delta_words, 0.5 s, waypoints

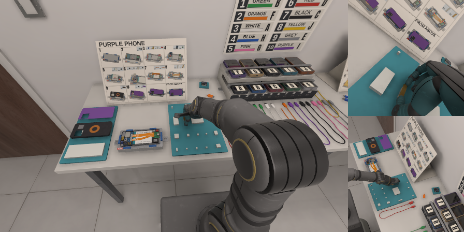R 49 542 464, -17 98 -2, -2 2 100, 14, tips 14 19 91, 14 56 91, 5 37 62. Base. Head -5 48. Camera 555, 0 74 67, 100 0 0

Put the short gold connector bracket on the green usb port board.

R right 0 close 4t500503499i500497499m500500496 B500500500 E499500
